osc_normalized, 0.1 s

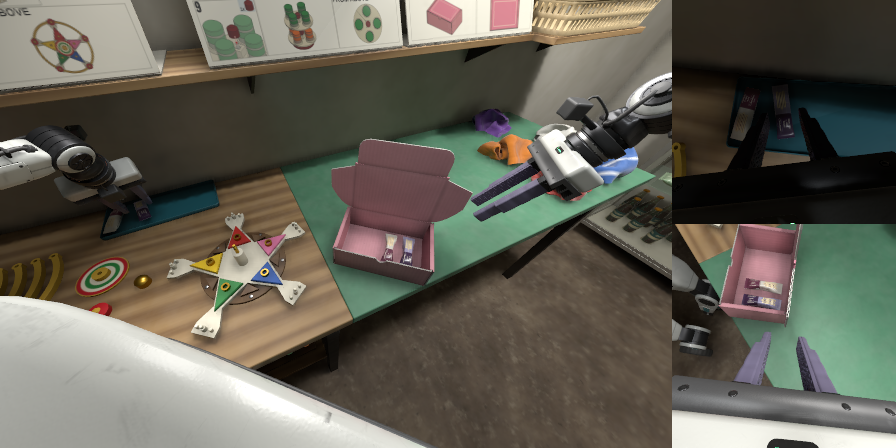R 574 -163 942, -4 51 -86, 100 4 -3, 40. L 397 692 855, 27 44 -86, 85 -53 0, 46. Base. Head 18 49. Camera 144 25 1281, 63 21 -75, 32 -95 0

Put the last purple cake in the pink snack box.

[0.000, 0.000, 0.000, 0.000, 0.000, 0.000, 0.38, 0.012, 0.023, -0.024, 0.001, 0.000, -0.014, 0.29, 0.000, 0.000, 0.000, 0.000, 0.000]
